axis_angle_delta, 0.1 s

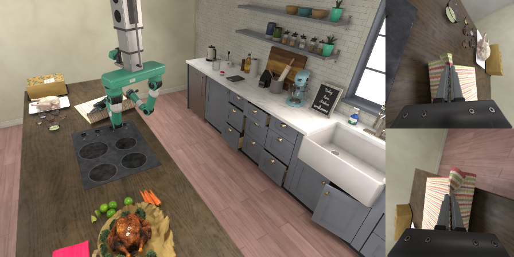R 452 -207 1052, 71 -39 -59, -64 0 -77, 3. L 452 218 1052, 70 39 -59, 64 0 76, 3. Base. Camera -1640 1069 2190, 57 -62 -54, -73 -69 1

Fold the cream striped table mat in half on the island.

right position: 0.1 0.0 0.0; rotation: -0.14 -0.89 -0.43 0.1; gripper: 0.0
left position: 0.1 0.0 0.0; rotation: -0.26 -0.86 0.44 0.1; gripper: 0.0
base: 5.4 -0.5 0.1
